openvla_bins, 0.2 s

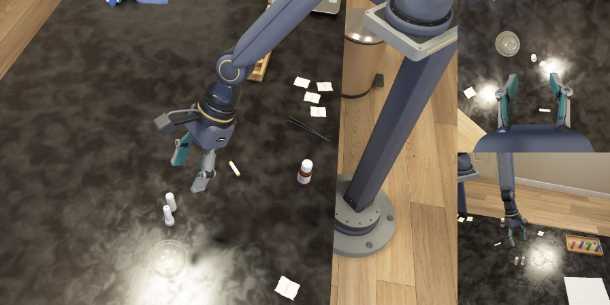R -74 36 758, -37 74 56, -56 -66 50, 60. Camera 764, -1 -60 -80

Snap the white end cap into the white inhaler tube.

done
